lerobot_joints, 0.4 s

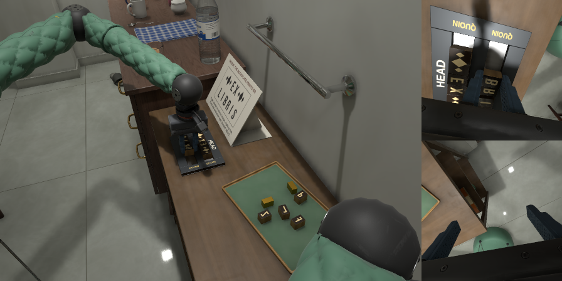R joints 94 37 -86 88 93 -96 51, 870 -175 219, 0 0 -100, 0 -100 0, 110. L joints 95 74 -106 117 90 -81 -30, 627 432 40, -8 -3 -100, -95 -29 9, 29. Torso joints 493. Camera 740 -351 711, -4 77 -64, 100 0 -7
{"right_j1.pos": 94.1, "right_j2.pos": 37.3, "right_j3.pos": -86.1, "right_j4.pos": 88.5, "right_j5.pos": 92.7, "right_j6.pos": -96.2, "right_j7.pos": 51.4, "right_grip.pos": 100, "left_j1.pos": 94.8, "left_j2.pos": 73.5, "left_j3.pos": -105.8, "left_j4.pos": 117.4, "left_j5.pos": 90.2, "left_j6.pos": -81.4, "left_j7.pos": -29.9, "left_grip.pos": 26, "t1.pos": 492.8}

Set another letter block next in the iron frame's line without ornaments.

{"right_j1.pos": 94.1, "right_j2.pos": 37.3, "right_j3.pos": -86.1, "right_j4.pos": 88.4, "right_j5.pos": 92.7, "right_j6.pos": -96.2, "right_j7.pos": 51.4, "right_grip.pos": 100, "left_j1.pos": 94.2, "left_j2.pos": 74.4, "left_j3.pos": -106.0, "left_j4.pos": 118.9, "left_j5.pos": 86.3, "left_j6.pos": -79.4, "left_j7.pos": -28.7, "left_grip.pos": 13, "t1.pos": 492.7}
